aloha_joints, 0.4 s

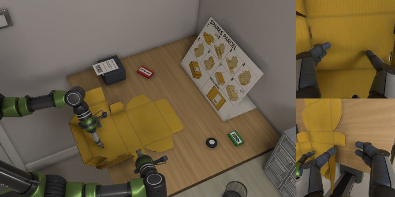R joints 21 25 71 70 -106 76, 623 -242 869, 21 47 -86, 10 -88 -46, 48, tips 0 -33 145, 12 32 147, -12 31 147. L joints -18 3 98 35 -80 94, 513 24 789, 28 0 -96, -14 -99 -4, 93, tips 0 60 145, 12 -44 147, -12 -56 146. Torso joints 615. Base. Camera 354 -854 2121, 26 57 -78, 91 -42 0
[-0.319, 0.045, 1.702, 0.616, -1.391, 1.639, 0.74, 0.000, 0.060, 0.145, 0.012, -0.044, 0.147, -0.012, -0.056, 0.146, 0.358, 0.429, 1.245, 1.215, -1.847, 1.323, 0.38, 0.000, -0.033, 0.145, 0.012, 0.032, 0.147, -0.012, 0.031, 0.147, 0.615, 0.000, 0.000, 0.000]

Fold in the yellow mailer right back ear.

[-0.376, -0.063, 1.796, 0.594, -1.339, 1.682, 0.61, 0.000, 0.047, 0.146, 0.012, -0.046, 0.147, -0.012, -0.048, 0.147, 0.271, 0.537, 0.840, 1.284, -1.738, 1.173, 0.38, 0.000, -0.034, 0.145, 0.012, 0.032, 0.147, -0.012, 0.032, 0.147, 0.615, 0.000, 0.000, 0.000]
